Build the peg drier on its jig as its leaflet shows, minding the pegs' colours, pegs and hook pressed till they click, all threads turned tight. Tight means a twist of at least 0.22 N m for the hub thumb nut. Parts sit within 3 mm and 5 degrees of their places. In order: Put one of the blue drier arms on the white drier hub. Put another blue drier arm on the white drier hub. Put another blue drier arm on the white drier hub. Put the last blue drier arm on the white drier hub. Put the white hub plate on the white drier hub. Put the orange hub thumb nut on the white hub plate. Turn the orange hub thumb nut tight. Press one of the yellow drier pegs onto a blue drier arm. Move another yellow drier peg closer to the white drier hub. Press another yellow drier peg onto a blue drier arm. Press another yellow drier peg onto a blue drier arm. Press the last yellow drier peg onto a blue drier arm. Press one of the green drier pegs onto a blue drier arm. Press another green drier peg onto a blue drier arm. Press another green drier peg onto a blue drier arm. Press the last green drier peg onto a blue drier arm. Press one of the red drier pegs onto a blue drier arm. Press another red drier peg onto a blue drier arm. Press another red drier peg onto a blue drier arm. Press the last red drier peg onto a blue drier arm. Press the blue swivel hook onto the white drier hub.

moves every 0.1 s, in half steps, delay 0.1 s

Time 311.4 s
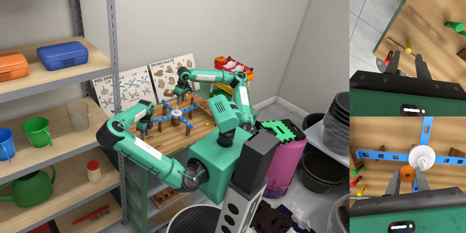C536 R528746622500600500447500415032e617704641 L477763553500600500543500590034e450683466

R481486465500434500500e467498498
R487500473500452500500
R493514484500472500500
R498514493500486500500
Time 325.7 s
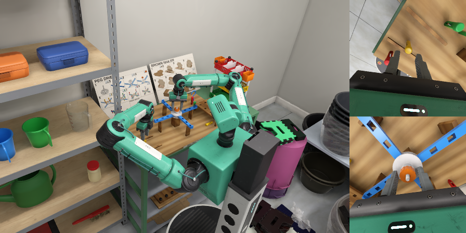C536 R523756616501600500403501476043e612709642 L477763553500600500543500590034e450683466

R501498498500390500500
R501498498500388500500
R503500499501390498500e494518504
R503498499503398499500
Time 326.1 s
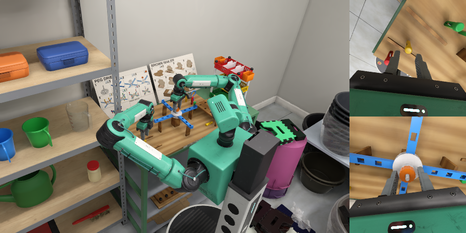C536 R523756616500600500453500412043e612713644 L477763553500600500543500590034e450683466

R501498498502436501500
R501498498500476500500
hold
R501498498500500500460
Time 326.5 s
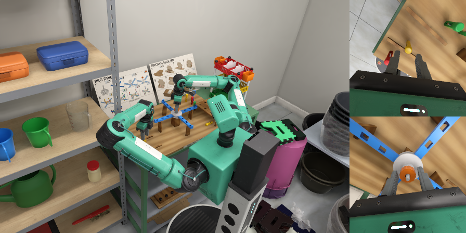C536 R523756616500600500490500400043e611715644 L477763553500600500543500590034e450683466

R501500498500502500460
R501498498500502500467
hold
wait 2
R503500499500546500500
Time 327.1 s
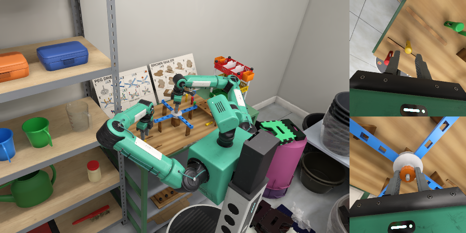C536 R523756616500600500489500401032e611715644 L477763553500600500543500590034e450683466

R503500499500592500500e501484496
R501500498500608500500
R501500498500610500500
R501500498499610502500e502482494
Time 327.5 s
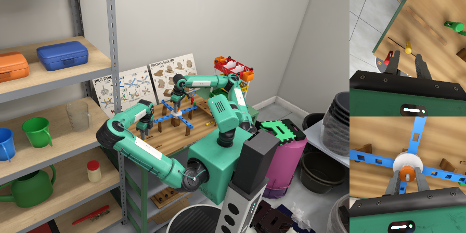C536 R523756616501600500440501420032e611713643 L477763553500600500543500590034e450683466

R501500498499610502500
R501500496500610500500
R501500496500610500500e500480494
R501500496499610502500
